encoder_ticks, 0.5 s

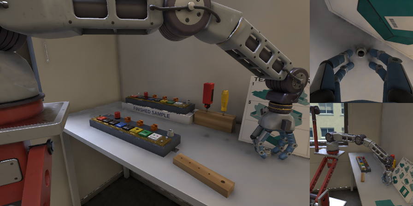R joints 104 81 40 0 58 17, 42 -743 21, 1 0 -100, -52 -85 -1, 39, tips 18 -28 147, 18 27 147, -18 27 146, -18 -27 147. Torso joints 513. Camera -221 -188 324, 88 -39 -25, -41 -91 -1
3229,2975,2507,2052,2713,2244,39,18,-28,147,18,27,147,-18,27,146,-18,-27,147,513

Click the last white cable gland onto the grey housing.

3229,2980,2504,2052,2709,2244,14,18,-16,147,18,16,147,-18,14,146,-18,-14,147,513
